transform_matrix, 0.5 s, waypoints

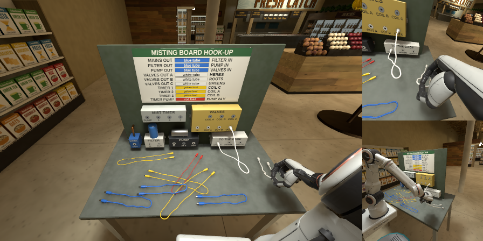R 414 -290 948, 14 35 -92, 93 -36 0, 0, tips 25 55 156, 27 73 157, 10 65 89, -14 62 79, -31 59 72. Base. Camera 27 159 1584, 81 3 -59, 4 -100 0
matrix: 0.337 0.931 0.140 0.414 0.861 -0.364 0.354 -0.290 0.381 0.001 -0.925 0.948; gripper: 0.000; thumb: 0.025 0.055 0.156; index: 0.027 0.073 0.157; middle: 0.010 0.065 0.089; ring: -0.014 0.062 0.079; little: -0.031 0.059 0.072
base: 0.000 0.000 0.000

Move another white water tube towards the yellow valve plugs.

matrix: 0.333 0.934 0.129 0.367 0.861 -0.357 0.361 -0.271 0.383 -0.009 -0.924 0.833; thumb: 0.028 0.079 0.141; index: 0.031 0.051 0.140; middle: 0.009 0.065 0.088; ring: -0.015 0.062 0.078
